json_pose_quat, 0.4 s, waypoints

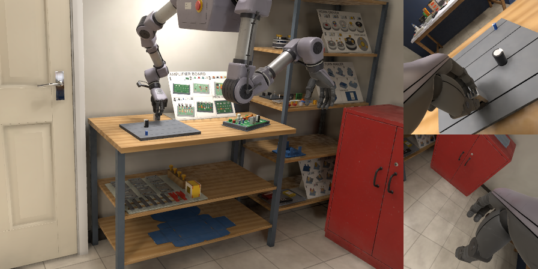R 313 -288 283, -21 -5 -98, 98 0 -21, 60, tips 15 9 125, 24 84 126, 5 84 125, -14 85 122, -36 84 110. L 34 576 67, 0 0 -100, -4 100 0, 12, tips 15 -34 124, 22 -62 125, 5 -61 125, -12 -41 57, -27 -39 52. Base. Camera -836 -1377 564, 49 83 -27, 87 -50 6
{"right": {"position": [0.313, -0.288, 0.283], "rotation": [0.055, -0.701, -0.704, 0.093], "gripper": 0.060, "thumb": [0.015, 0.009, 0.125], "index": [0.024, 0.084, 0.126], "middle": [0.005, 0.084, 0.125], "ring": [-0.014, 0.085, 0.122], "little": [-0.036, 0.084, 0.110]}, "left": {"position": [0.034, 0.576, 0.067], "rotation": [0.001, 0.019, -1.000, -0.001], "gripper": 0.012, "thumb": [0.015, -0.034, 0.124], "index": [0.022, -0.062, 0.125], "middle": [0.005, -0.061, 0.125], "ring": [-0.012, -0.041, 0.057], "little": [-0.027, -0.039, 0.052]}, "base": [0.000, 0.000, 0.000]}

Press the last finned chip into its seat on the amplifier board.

{"right": {"position": [0.313, -0.287, 0.283], "rotation": [0.055, -0.701, -0.705, 0.092], "ring": [-0.015, 0.086, 0.122]}, "left": {"position": [0.045, 0.568, 0.099], "rotation": [0.001, 0.027, -1.000, 0.003], "gripper": 0.000, "thumb": [0.018, -0.060, 0.113], "index": [0.021, -0.048, 0.120], "middle": [0.005, -0.048, 0.119], "ring": [-0.012, -0.042, 0.056], "little": [-0.027, -0.040, 0.051]}}
